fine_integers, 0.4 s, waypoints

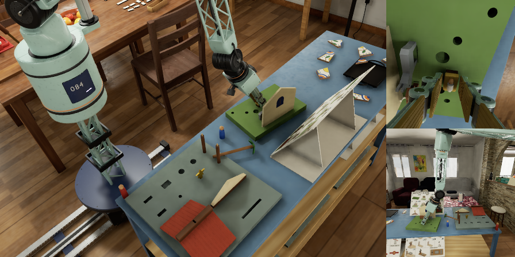R 687 535 64, 8 47 -88, -98 18 1, 33. Camera 1349 -369 1064, -55 43 -72, 70 71 -11
68711,53480,6439,-17465,20925,4535,3271

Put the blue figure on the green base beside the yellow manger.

68623,53274,6861,-17493,20874,4393,4300
